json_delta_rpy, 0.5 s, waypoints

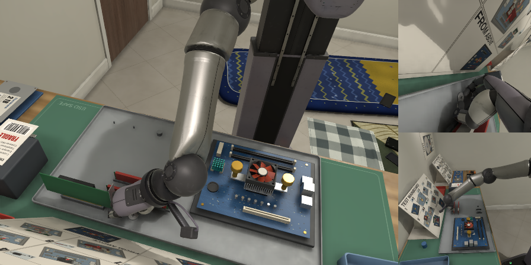R 538 -450 803, -30 -6 -95, 21 -98 0, 7, tips 15 25 90, 15 52 91, 6 37 55, -8 34 50. Base. Camera 832 -347 1361, -69 4 -73, 0 100 6

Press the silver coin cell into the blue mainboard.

{"arm": {"position": {"x": 0.5, "y": 0.3, "z": 4.0}, "rotation": {"roll": 0.0, "pitch": 0.1, "yaw": 0.0}, "grip": 0.04, "thumb": {"thumb_x": 0.1, "thumb_y": 2.4, "thumb_z": -0.9}, "index": {"index_x": 0.0, "index_y": -3.1, "index_z": -0.9}, "middle": {"middle_x": 0.1, "middle_y": 1.0, "middle_z": -1.1}, "ring": {"ring_x": 0.0, "ring_y": 1.0, "ring_z": -1.5}}, "base": {"forward": 0.0, "left": 0.1, "turn_left": 0.0}}
